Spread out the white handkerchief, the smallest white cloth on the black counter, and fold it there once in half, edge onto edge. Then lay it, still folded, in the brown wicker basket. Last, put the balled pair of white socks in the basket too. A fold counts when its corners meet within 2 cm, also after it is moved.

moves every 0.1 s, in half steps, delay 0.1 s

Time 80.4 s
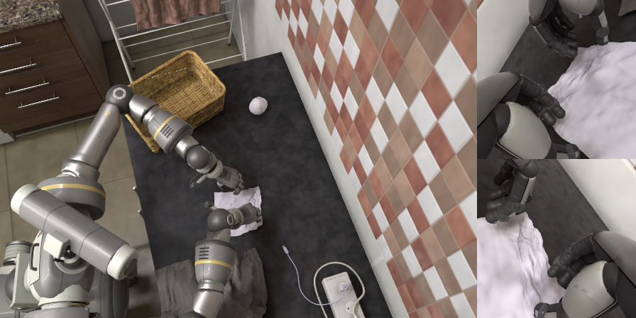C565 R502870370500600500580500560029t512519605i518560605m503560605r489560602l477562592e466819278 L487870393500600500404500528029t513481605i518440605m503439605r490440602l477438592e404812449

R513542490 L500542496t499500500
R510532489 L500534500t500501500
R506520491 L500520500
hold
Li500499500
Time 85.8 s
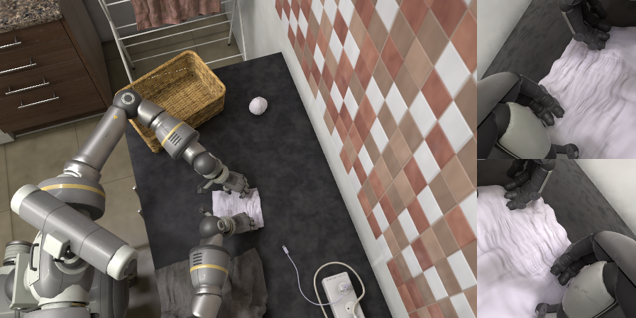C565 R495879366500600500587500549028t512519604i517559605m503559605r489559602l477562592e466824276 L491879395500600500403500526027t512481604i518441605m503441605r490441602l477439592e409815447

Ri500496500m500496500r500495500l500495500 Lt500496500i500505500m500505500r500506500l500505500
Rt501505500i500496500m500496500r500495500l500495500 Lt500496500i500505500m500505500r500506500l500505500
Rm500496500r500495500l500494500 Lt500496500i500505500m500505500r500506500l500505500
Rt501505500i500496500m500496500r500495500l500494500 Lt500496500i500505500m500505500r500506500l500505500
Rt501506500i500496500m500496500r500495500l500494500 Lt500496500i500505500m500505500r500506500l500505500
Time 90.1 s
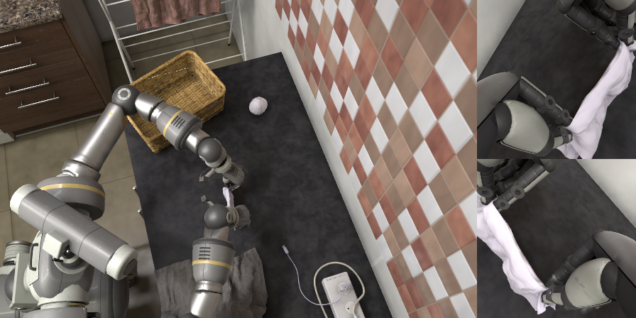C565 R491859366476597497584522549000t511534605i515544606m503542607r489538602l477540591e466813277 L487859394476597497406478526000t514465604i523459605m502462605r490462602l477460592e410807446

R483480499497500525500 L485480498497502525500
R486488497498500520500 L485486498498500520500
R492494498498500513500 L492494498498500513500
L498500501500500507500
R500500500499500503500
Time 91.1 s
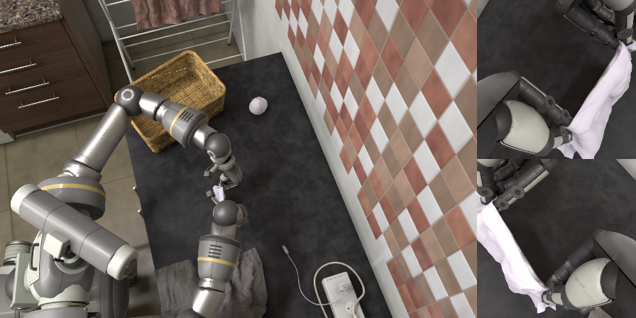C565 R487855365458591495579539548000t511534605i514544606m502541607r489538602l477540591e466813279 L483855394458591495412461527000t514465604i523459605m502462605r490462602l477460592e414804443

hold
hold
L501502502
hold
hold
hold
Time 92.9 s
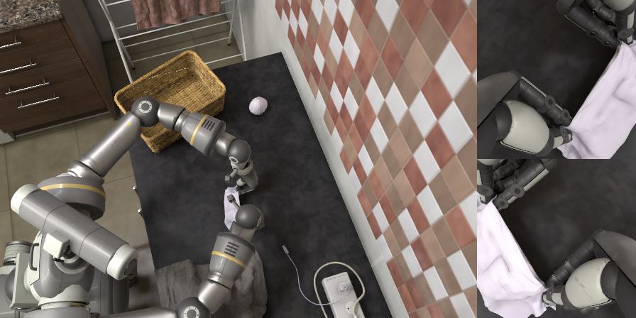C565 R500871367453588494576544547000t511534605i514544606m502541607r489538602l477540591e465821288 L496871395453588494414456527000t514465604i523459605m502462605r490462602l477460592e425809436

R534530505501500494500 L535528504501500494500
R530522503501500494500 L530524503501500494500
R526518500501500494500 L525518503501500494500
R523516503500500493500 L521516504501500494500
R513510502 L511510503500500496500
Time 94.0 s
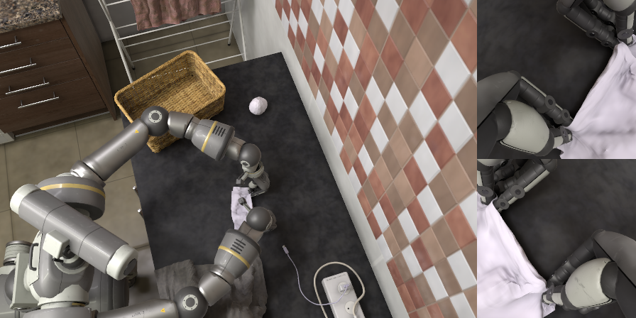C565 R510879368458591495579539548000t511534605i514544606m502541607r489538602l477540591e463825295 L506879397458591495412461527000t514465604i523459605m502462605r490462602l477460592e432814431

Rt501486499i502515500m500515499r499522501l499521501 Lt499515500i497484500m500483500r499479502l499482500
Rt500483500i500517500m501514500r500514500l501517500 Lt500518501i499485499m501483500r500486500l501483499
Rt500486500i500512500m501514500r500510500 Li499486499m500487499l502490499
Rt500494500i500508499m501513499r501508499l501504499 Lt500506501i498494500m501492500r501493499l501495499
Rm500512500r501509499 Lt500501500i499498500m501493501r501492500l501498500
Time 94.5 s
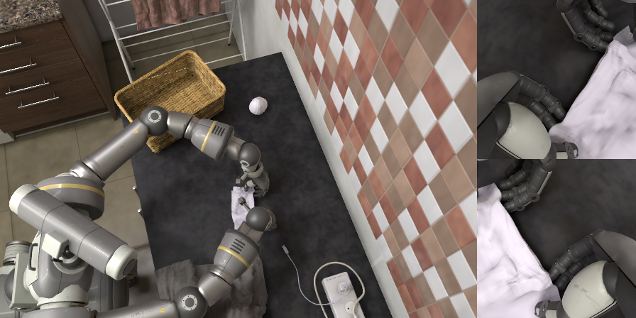C565 R509878368459591495579539548024t512519605i517557605m504555604r489555602l476561592e463825295 L506878397458591495412461526026t512481604i519442605m503444604r489445602l477439592e432814431

Ri501506500m500511501r501509500 Lr501492500
Rr501508500 Li500499501m500494502
Ri501504501r500506501 Li500499500r500494501
Ri500503501m499507503 Lm500494502
L503504501i500499500
R503498501i500502501r500504502 L503494501
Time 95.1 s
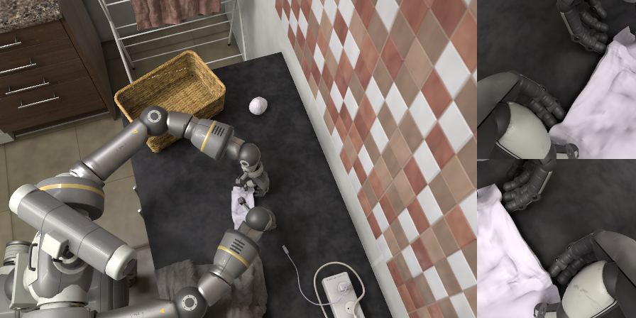C565 R509877368459591495579539548030t512519605i518561605m504561604r490562601l476562592e463825295 L506878397458591495412461526028t512481604i518440605m504441604r490440601l477438592e432814431

R503486501m499506503 L502482499r499496501
R501466502i500499500r499502501 L502462499m499496501r499498501
R497446499i500497500m500501501r499498500 L500446500500502500500m499502500r499503500
R493438493502500496500m501495499r499496500 L494442499498512497500m500504499r500504500
R489448486502500492500i500498500m501494499r500496500 L492454498496522493500
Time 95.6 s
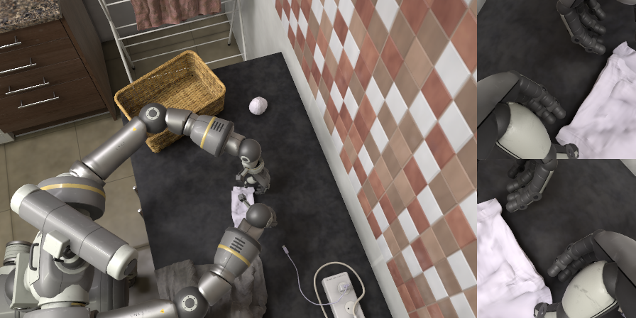C565 R510871368459591495579539548033t513519605i518562606m503567607r489564603l476562592e464821294 L506871397458591495412461527031t512481604i518440605m503436606r489436603l477438592e431810431

R487466482501500490500m500495499 L492470498495530489500
R485480483500500488500 L489486497494534487500m500501500r500501500
R484486482502500487500 L487494498493534488500
R485488479502500487500 L489494497493534488500
R485488479502500487500 L489494497493534488500
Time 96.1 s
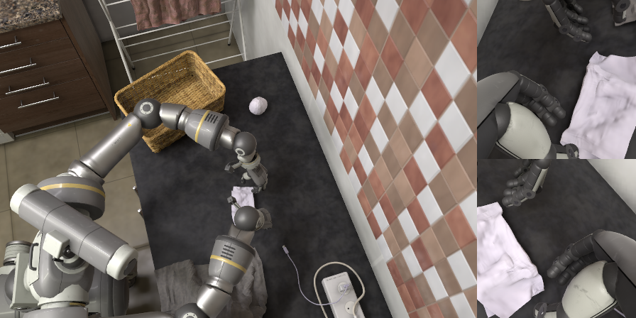C565 R506861363469595496583529548029t513519605i518560606m503560606r489561603l476562592e466816283 L503863396468595501421472554029t512481604i518440605m504440605r489440602l477438592e427809435

R484486482502500487500 L489494497493536488500e490516511
R484488482503500489500 L488494500495536489500
R485488479503500489500 L488494500495534489500
R485486479502500487500e498480466 L489492497493534488500
R483486480502500487500 L487494498493534488500
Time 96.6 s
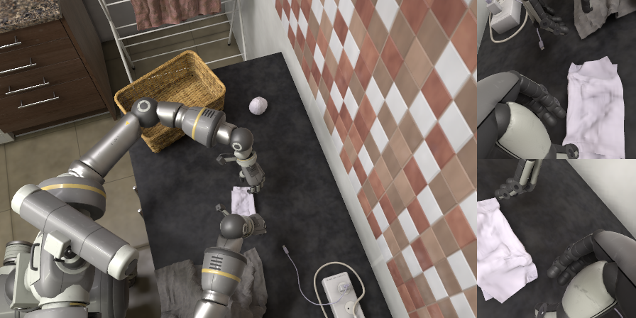C565 R502858358481598498586518549029t513519605i518560606m503560606r489561603l476562592e466813272 L501861396480598505440484579029t512481604i518440605m503440605r489440602l477438592e424812438

R484488482500500488500 L488496500493534488500
R484488482500500488500 L490496499494534490500
R484486482502500487500 L490492499494534487500
R483488480502500487500 L487492498494534487500
R484490482503500489500 L490496499494532490500
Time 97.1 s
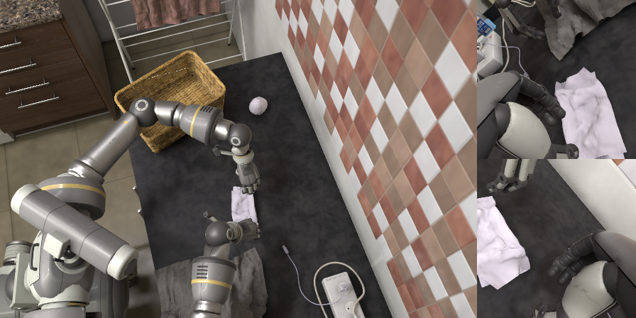C565 R498855353491600499587508549029t513519605i518560606m503560606r489561603l476562592e465809264 L498859396491600503464494593029t512481604i518440605m503440605r489440602l477438592e422814439

R488490484501500490500 L493496500495528491500
R491492489500500493500 L493496500496522493500
R493494493500500496500 L494496501497514495500
hold
L500502500500502500500
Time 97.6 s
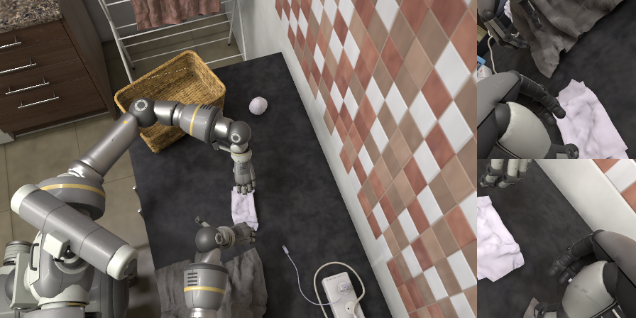C565 R495852349500600500587500549029t513519605i518560606m503560606r489561603l476562592e464808259 L496858395500600500487500599029t512481604i518440605m503440605r489440602l477438592e422815439

R500502500
hold
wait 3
L499498498
hold
hold
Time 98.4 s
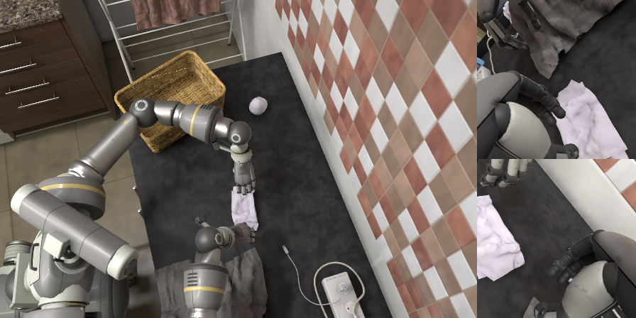C565 R495852349500600500587500549029t513519605i518560606m503560606r489561603l476562592e464808258 L496858395500600500488500599029t512481604i518440605m503440605r489440602l477438592e422815439

hold
R502512511501504497500t500497500i500503500m500503500r500503500l501503500 L499508498
R505526523503508493500t500493500i500507500m500506500r500506500l501507500 L497518495
R508542540505514492500t500490500i500510500m500509500r500510500l501509500 L494528494
R509550549504518491500t500489500i500511500m500511500r500511500l500511500 L492534491
R507556554503520489500t500491500 L489536490
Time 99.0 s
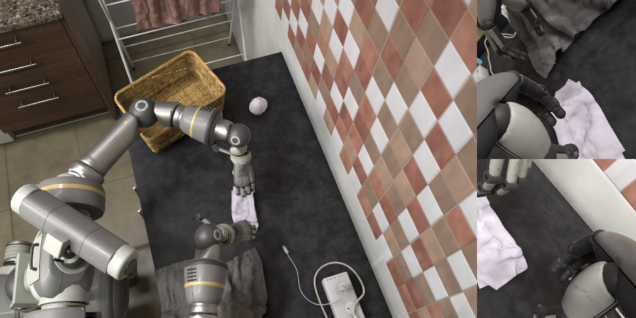C565 R496857354503600502590496543040t512513605i518566606m503566606r489566603l477568592e465811263 L495861394500600500487500599029t512481604i518440605m503440605r489440602l477438592e422816440

R509556553504520488500 L489538490500498500500
R509556546505518490500l500501500 L492540491e497504502
R508552535505514492500 L495542491
R505546520 L498540497e503498498
R502538508 L499538498
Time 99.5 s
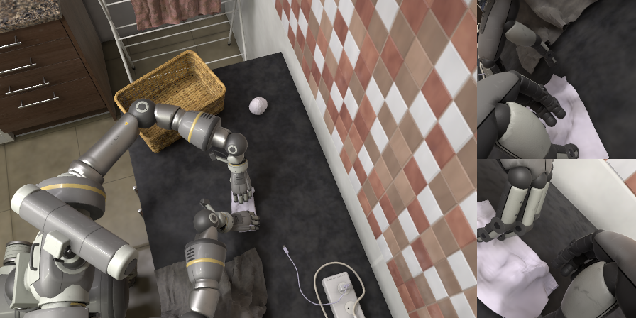C565 R499871366512599504595487529057t512504605i518574606m503574606r489574603l477576591e466820279 L493871392500600500487500599029t512481604i518440605m503440605r489440602l477438592e421818440

R503530501 L502530499
R502524499 L500526500
R502514499 L498514501
Rt501501500
hold
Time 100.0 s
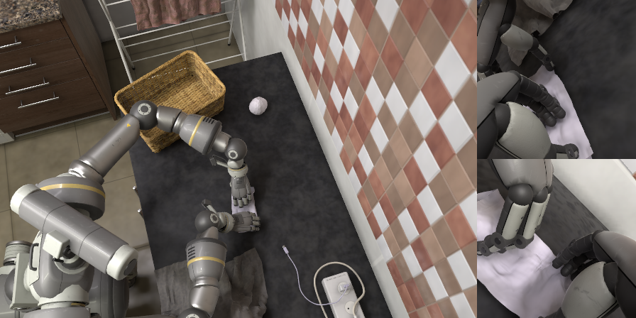C565 R500878368513599504595486527057t512504605i518574606m503574606r489574603l477576591e466824281 L493879392500600500487500599029t512481604i518440605m503440605r489440602l477438592e421820440

Rt501501500 L503502501
hold
L503502505500504500500
R502510499 L502500511500506500500i500501500
L503502512500508500500t501500500
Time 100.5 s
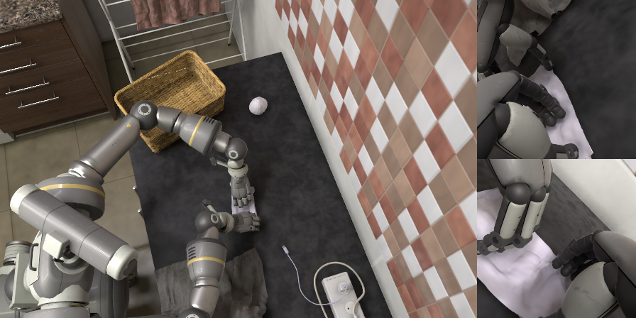C565 R499878368512599504595487527057t512504604i518574606m503574606r489574603l477576591e466824281 L493879392500600500488500599029t512481604i518440605m503440605r489440602l477438592e422820440

L503502512500508500500
Rt502502501 L503502512500508500500
L503502512500510500500
L503502512500510500500
L504502510500506500500
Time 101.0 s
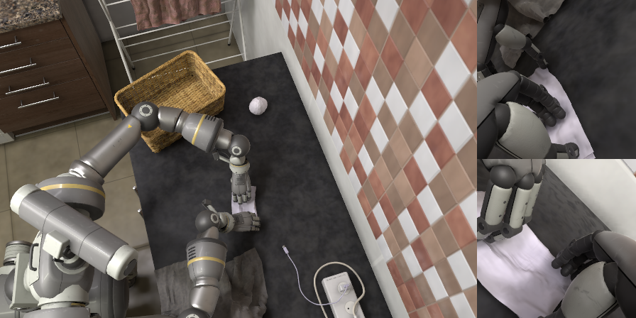C565 R500878368512599504595487527057t512504605i518574606m503574606r489574603l477576591e466824281 L493879395500600500497500600028t513481604i518440605m503440605r489440602l477438592e423820439

Rt502502500 Lt499501501
L502502503500502500500
L501502502
Lt499502500
R502508499 L501500502
R501496497 L501488502
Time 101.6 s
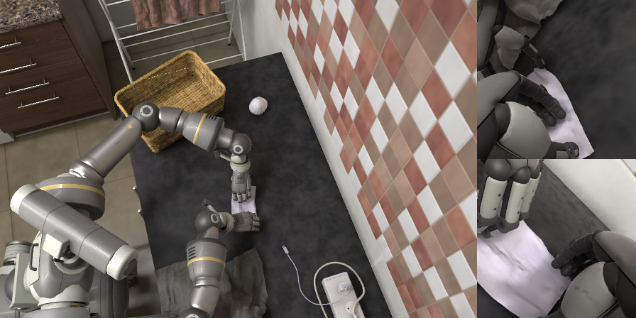C565 R500878368512599504595487527057t512504604i518574606m503574606r489574603l477576591e466824281 L493879396500600500499500600027t513480605i518441605m503440605r489440602l477438592e423820438

R498476497 L503470501t499502500
R498448489 L506446499t500500499
R496428479500496500500t499500500 L511432498t500499500
R494428459497488507500t499499500 L514444501500496500500
R492436444494482513500 L517464501500494500500
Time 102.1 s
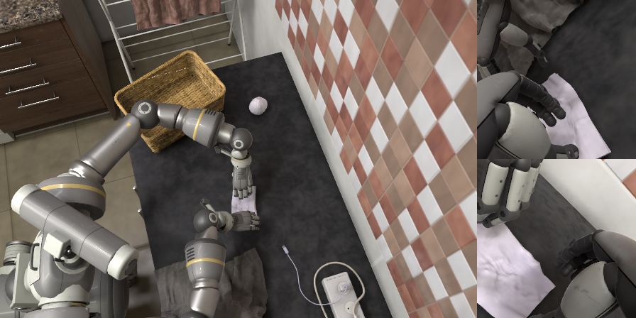C565 R499868365513599504595486528056t514506605i518574606m503574606r489574603l477576591e466818277 L495869397500600500499500600029t512482604i518441605m503440605r489440602l477438592e423816439

R488442439494480513500 L517474501500494500500
R486446443496480512500 L514476501500496500500
R490460457497482511500 L512482500500496500500
R494476471496488509500 L507490500
R497490488 L504498500
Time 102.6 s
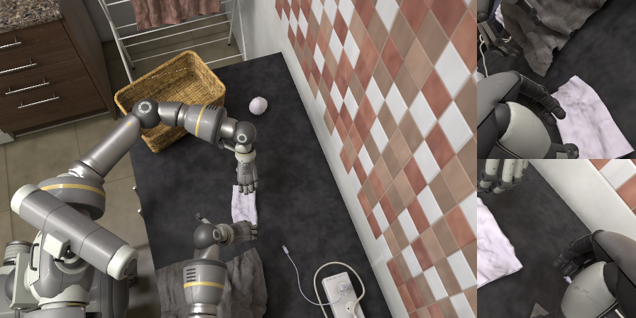C565 R496853351502600501590498544056t513505605i518574606m503574606r489574603l477576591e465809260 L499861397500600500494500600028t512481605i518441605m503440605r489440602l477438592e425813437

R500496496
R500500500500500500500
hold
hold
hold
L499518498
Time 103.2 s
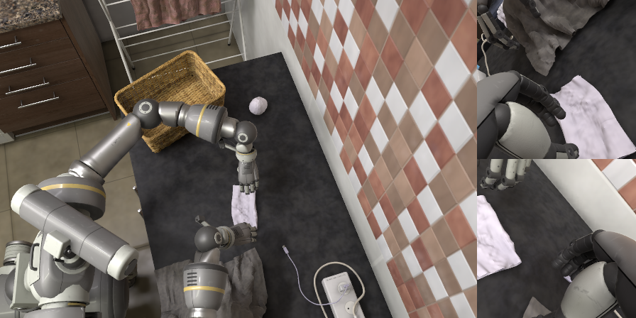C565 R495852349500600500589500546056t513505605i518574606m503574606r489574603l477576591e464808259 L499861397500600500494500600028t512481605i518441605m503440605r489440602l477438592e426812437

L499536498
L500558496500502500500
L501568494
L500562496
L499548498
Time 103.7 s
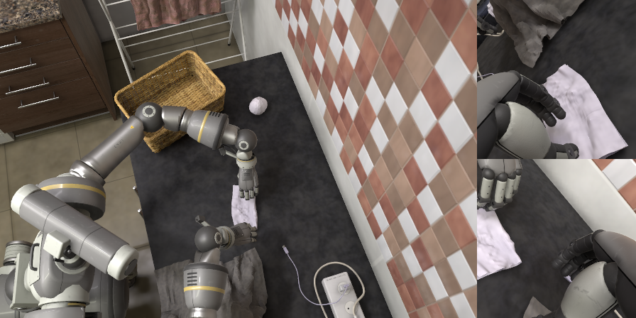C565 R495852349500600500589500546056t513505605i518574606m503574606r489574603l477576591e464808259 L499873396500600500495500600028t512481605i518441605m503440605r489440602l477438592e426817436

L500534500
L500526500
L500514500500502500500
Li500499500
hold
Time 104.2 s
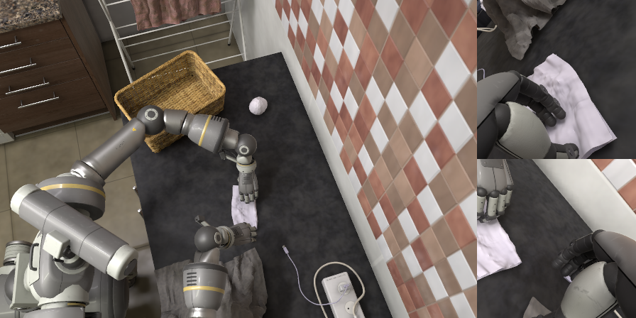C565 R495852349500600500589500546056t513505605i518574606m503574606r489574603l477576591e464808259 L499879396501600500496500600028t512481605i518441605m503440605r489440602l477438592e427820435

hold
Lt500498500i500502500m500502500r500502500l500501500
Lt500495500i500505500m500505500r500505500l500504500
Lr500505500
Lt500494500i500505500m500505500r500506500l500504500
Lt500495500i500505500m500505500r500506500l500505500
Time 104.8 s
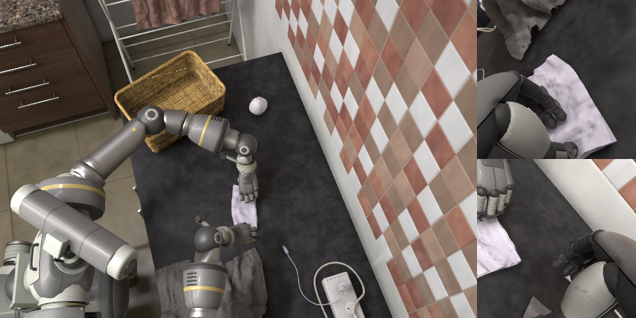C565 R495852349500600500589500546056t513505605i518574606m503574606r489574603l477576591e464808259 L499879396501600500496500600022t512479605i518444605m503444605r489444602l477441592e427820435

Lt500495500i500505500m500505500r500506500l500505500
Lt501495500i500505500m500505500r500506500l500505500
Lt501494500i500505500m500505500r500506500l500506500
Lt501494500i500505500m500505500r500506500l500506500
Lt500494500i500506500m500505500r500506500l500506500
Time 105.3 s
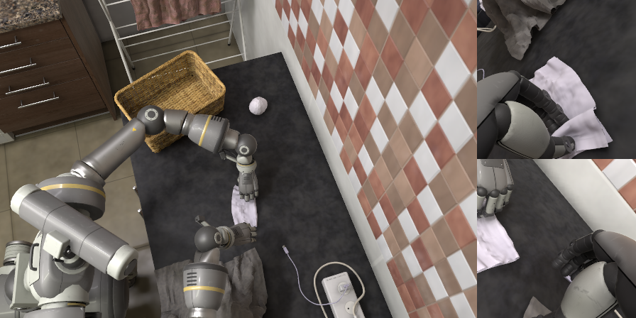C565 R495852349500600500589500546056t513505605i518574606m503574606r489574603l477576591e464808259 L499879396501600500496500600009t512472605i518451606m504451605r489453603l477448592e427820435

Lt500494500i500506500m500505500r500506500l500506500
Lt500494500i500506499m500506500r500506499l500506500
Lt500493499i500507498m500506499l500506500
Lt500495498i500504498m500502499
Lt501487496i499508497m500503498
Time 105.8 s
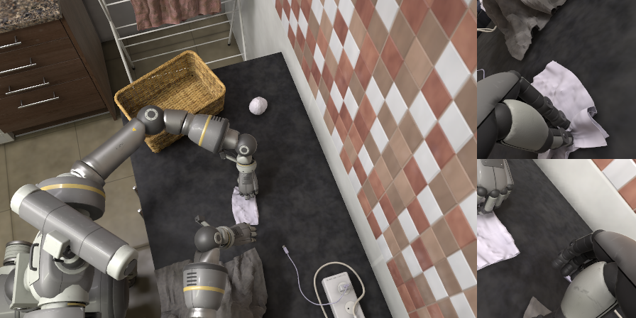C565 R495852349500600500589500546056t513505605i518574606m503574606r489574603l477576591e464808259 L499879396501600500496500600000t512468606i518457606m503458606r489461602l477457592e427820435

L500508500t502480493i498511496m500505498
Lt502476491i498512495m501506497
Li498513495
hold
hold
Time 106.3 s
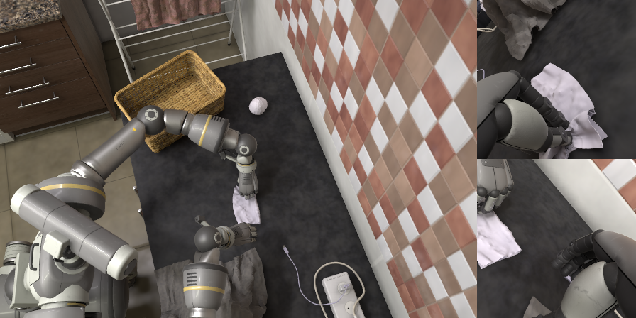C565 R495852349500600500589500546056t513505605i518574606m503574606r489574603l477576591e464808259 L499879396501600500496500600000t512467606i516456606m504458606r489462602l477460592e427820435

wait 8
L500506500
L500492500
L500474500501498502500
L500446496500494500500e493484507
L498426489500490500500
L499414487500484500500
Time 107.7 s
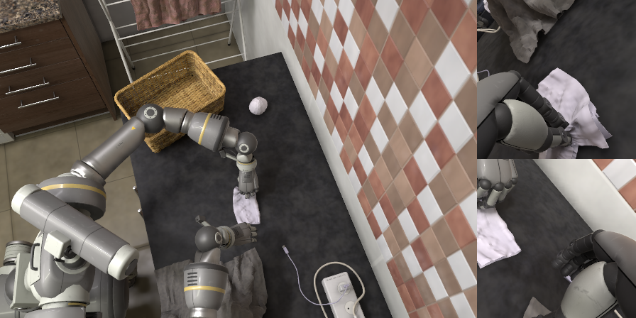C565 R495852349500600500589500546056t513505605i518574606m503574606r489574603l477576591e464808259 L499873395500600500494500600000t511467606i516456606m504458606r489462602l477460592e426818436

L503408482500480500500
L502406480498476501500
L499404484498474501500
L497400495497472499500
L495400503496468498500
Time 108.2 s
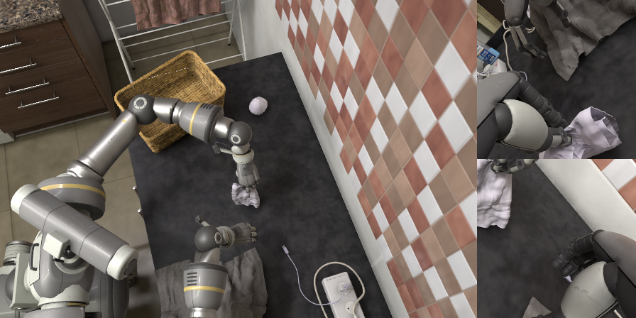C565 R495852349500600500589500546056t513505605i518574606m503574606r489574603l477576591e464808259 L499849391500600500474500597000t511467606i516456606m504458606r489462602l477460592e423807438

L494402509495464496500
L492406514493464497500e471472513
L490414522494464499500
L489422528494464499500
L483436537496464498500
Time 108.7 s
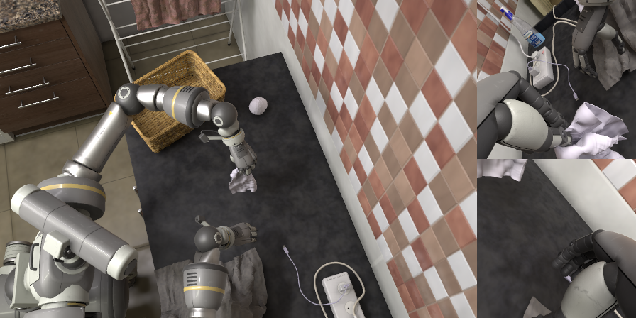C565 R495852349500600500589500546056t513505605i518574606m503574606r489574603l477576591e464808259 L497823394503600496445505583000t511467606i516457606m504459606r489462602l477460592e414797442

L477450547497464499500
L473468559498464501500
L469482568499464503500
L464494576501464502500
L462498580501462502500
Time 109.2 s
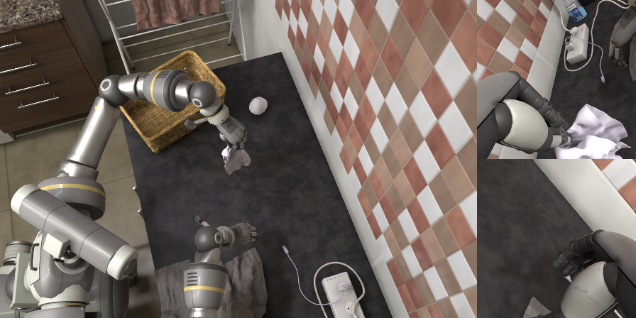C565 R495852349500600500589500546056t513505605i518574606m503574606r489574603l477576591e464808259 L491810407505600495420507560000t511467606i516457606m504459606r489462602l477460592e402795447

L460500581501462502500
L461500582501464502500
L461502582500464504500
L460502581500464504500
L462500580501464502500
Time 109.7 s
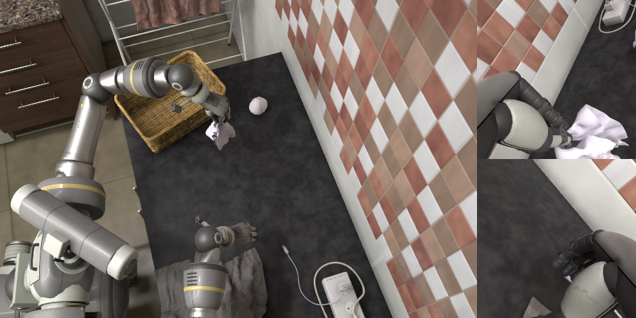C565 R495852349500600500589500546056t513505605i518574606m503574606r489574603l477576591e464808259 L482810427505600497406506533000t512467606i516457606m504459606r489462602l477460592e387800452

L462500580501464502500
L461500582500464504500
L461500582500464504500
L460500581501464502500
L462502580501464502500
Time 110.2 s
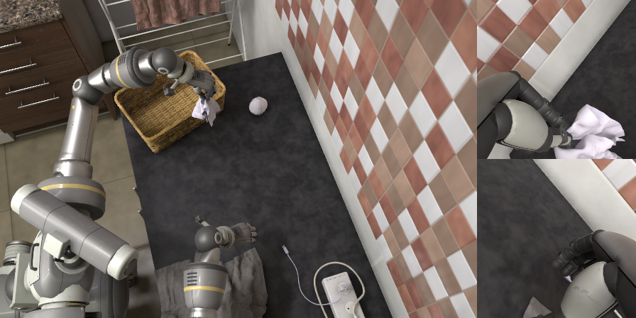C565 R495852349500600500589500546056t513505605i518574606m503574606r489574603l477576591e464808259 L470810451503600498400503496000t512467606i516457606m504459606r489462602l477460592e378806454

L463500581501462502500
L463500581501462502500
L460500581501464502500
L460500581501464502500
L460500581499464503500
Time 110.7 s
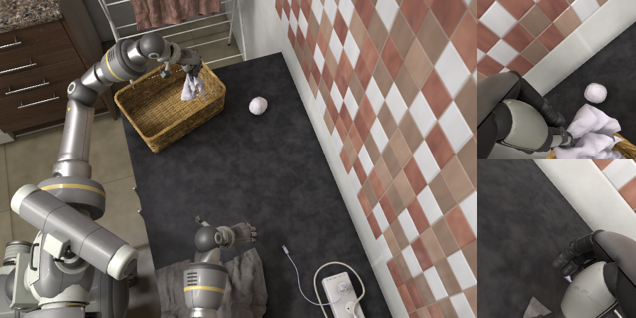C565 R495852349500600500589500546056t513505605i518574606m503574606r489574603l477576591e464808259 L459810474502600499408502462000t512467606i516457606m504459606r489462602l477460592e373810455

L462502580499464503500
L466502575501466502500
L470500565501470502500
L478500549501478502500
L485500533501486502500
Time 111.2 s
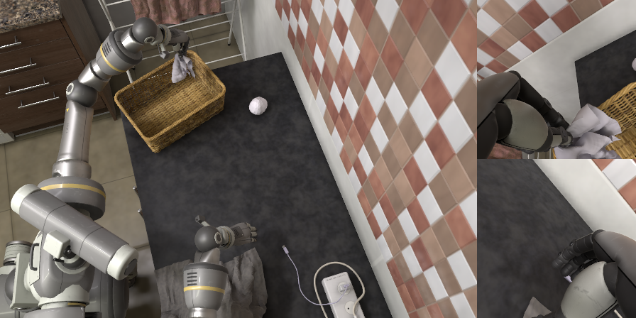C565 R495852349500600500589500546056t513505605i518574606m503574606r489574603l477576591e464808259 L449811494501600499424500435000t512467606i515457606m504459606r489462602l477460592e372811455

L493500516501492502500
L498498504
hold
hold
hold
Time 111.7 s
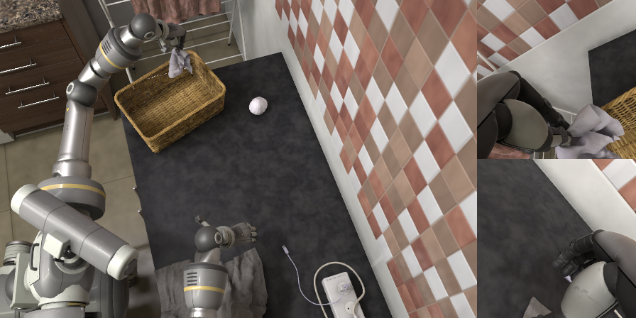C565 R495852349500600500589500546056t513505605i518574606m503574606r489574603l477576591e464808259 L447810498499600500429500429000t512467606i515457606m504459606r489462602l477460592e372811455

hold
hold
hold
hold
hold
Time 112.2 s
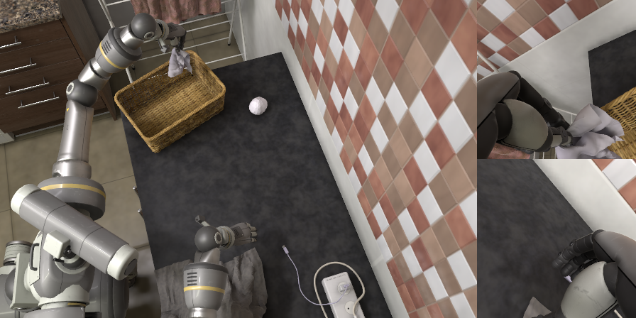C565 R495852349500600500589500546056t513505605i518574606m503574606r489574603l477576591e464808259 L447810498499600500429500430000t512467606i515457606m504459606r489462602l477460592e372811455

hold
hold
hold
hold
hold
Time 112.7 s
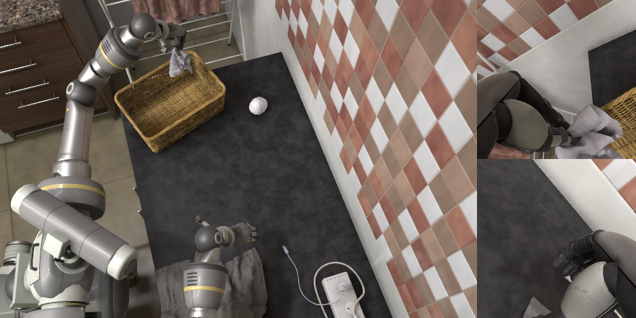C565 R495852349500600500589500546056t513505605i518574606m503574606r489574603l477576591e464808259 L447810498499600500429500430000t512467606i515457606m504459606r489462602l477460592e372811455

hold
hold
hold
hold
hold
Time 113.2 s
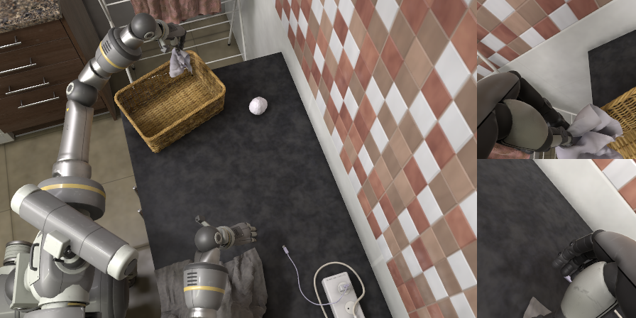C565 R495852349500600500589500546056t513505605i518574606m503574606r489574603l477576591e464808259 L447810498499600500429500430000t512467606i515457606m504459606r489462602l477460592e372811455

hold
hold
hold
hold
R500494500503500501500t500503500i500498500m500496500r500497500l500497500 L502488496
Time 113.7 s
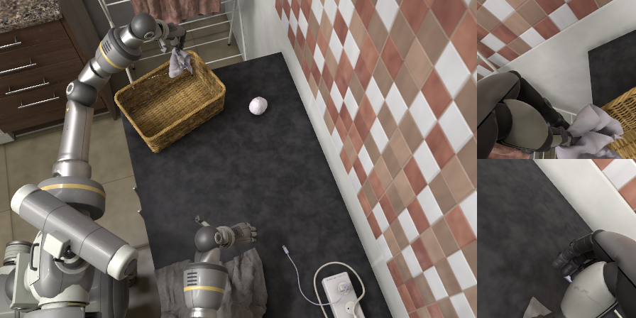C565 R495852349500600500589500546056t513505605i518574606m503574606r489574603l477576591e464808259 L447810498499600500429500430000t512467606i515457606m504459606r489462602l477460592e372811455

R503486501507500503500t500506500i500494500m500493500r500494500l500493500 L506472491500502500500
R505478504511500507500t500510500i500491500m500490500r500491500l500491500 L514454480500504500500
R505470509518500510500t499511500i500489500m500489500r500489500l500490500 L521448469500504500500
R507464512523498511500t499511500i500489500m500494500r500489500l500495500 L535458446500506500500
R509460515527498514500t500503500i500495500m500494500r500495499l500495500 L545474423500510500500
